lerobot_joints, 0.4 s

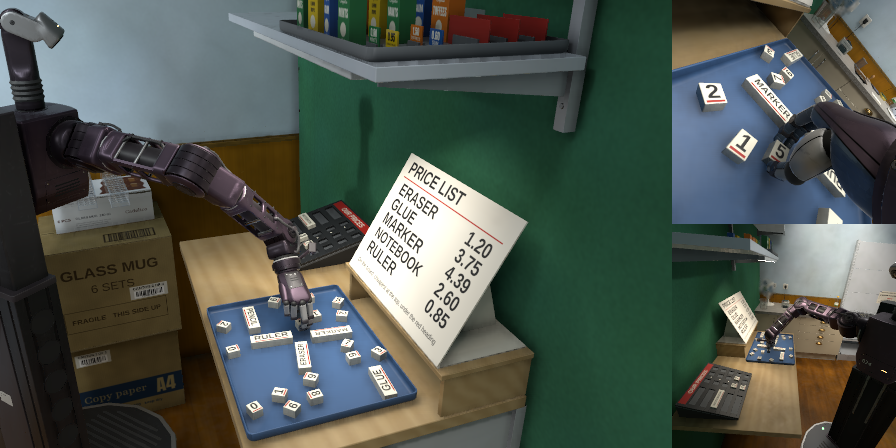R joints 53 98 -101 86 62 -63 133, 173 -643 23, 0 0 -100, -59 -81 0, 21, tips 12 22 104, 20 56 106, 5 56 105, -8 34 53, -18 33 48. Torso joints 691. Base. Camera -780 -1254 758, 80 44 -40, 49 -87 1
{"j1.pos": 53.1, "j2.pos": 98.0, "j3.pos": -100.9, "j4.pos": 85.6, "j5.pos": 61.7, "j6.pos": -63.3, "j7.pos": 133.3, "grip.pos": 27, "thumb_x.pos": 12.3, "thumb_y.pos": 22.0, "thumb_z.pos": 104.3, "index_x.pos": 20.3, "index_y.pos": 55.8, "index_z.pos": 105.6, "middle_x.pos": 5.0, "middle_y.pos": 56.3, "middle_z.pos": 104.9, "ring_x.pos": -7.9, "ring_y.pos": 34.0, "ring_z.pos": 52.7, "little_x.pos": -17.9, "little_y.pos": 33.0, "little_z.pos": 48.1, "t1.pos": 691.4, "forward.pos": 0.0, "left.pos": 0.0, "turn_left.pos": 0.0}

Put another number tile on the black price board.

{"j1.pos": 54.7, "j2.pos": 101.7, "j3.pos": -94.5, "j4.pos": 92.8, "j5.pos": 58.2, "j6.pos": -70.3, "j7.pos": 128.4, "grip.pos": 8, "thumb_x.pos": 13.5, "thumb_y.pos": 35.8, "thumb_z.pos": 100.6, "index_x.pos": 19.1, "index_y.pos": 48.0, "index_z.pos": 103.6, "middle_x.pos": 4.5, "middle_y.pos": 50.7, "middle_z.pos": 103.3, "ring_x.pos": -8.9, "ring_y.pos": 34.0, "ring_z.pos": 50.3, "little_x.pos": -17.4, "little_y.pos": 33.2, "little_z.pos": 45.4, "t1.pos": 691.4, "forward.pos": -0.1, "left.pos": 0.0, "turn_left.pos": 0.0}
